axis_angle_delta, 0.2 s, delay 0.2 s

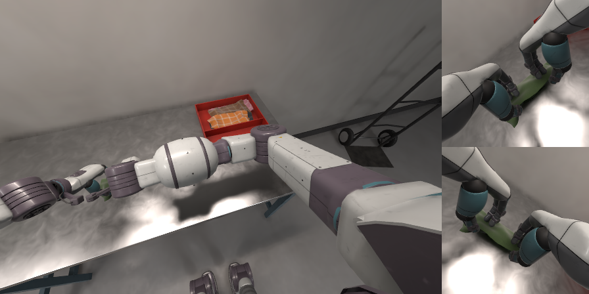R 508 245 60, 0 8 -100, 98 18 1, 19, tips 21 38 153, 30 78 155, 6 78 155. L 508 357 60, -1 -7 -100, -97 22 0, 25, tips 21 -36 153, 30 -81 155, 6 -81 155. Base. Head -14 54. Camera 164 -18 673, 56 -14 -81, -25 -97 0

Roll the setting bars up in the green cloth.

right position: 0.3 0.0 1.8; rotation: -0.79 0.59 -0.15 0.1; gripper: 2.5; thumb: 0.0 -0.3 0.0; index: 0.0 0.2 0.0; middle: 0.0 0.4 0.0
left position: 0.4 0.0 1.8; rotation: -0.13 0.95 0.29 0.1; gripper: 3.1; thumb: 0.0 0.3 0.0; index: 0.0 -0.3 0.0; middle: 0.0 -0.4 0.0
base: 0.0 0.0 0.0
head: 0.1 0.0
